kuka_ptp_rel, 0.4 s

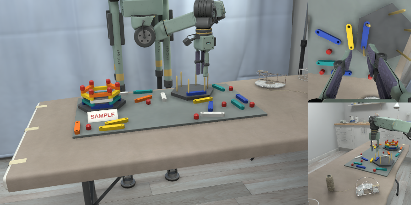R joints -79 105 79 109 72 95 51, 648 168 130, 0 0 -100, -99 -11 0, 33. Torso joints 550. Base. Camera 1828 -242 470, -92 16 -36, 18 98 -4

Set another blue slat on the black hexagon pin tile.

PTP_REL {A1 4.82, A2 1.38, A3 3.13, A4 -6.44, A5 -0.13, A6 -1.24, A7 -13.08}
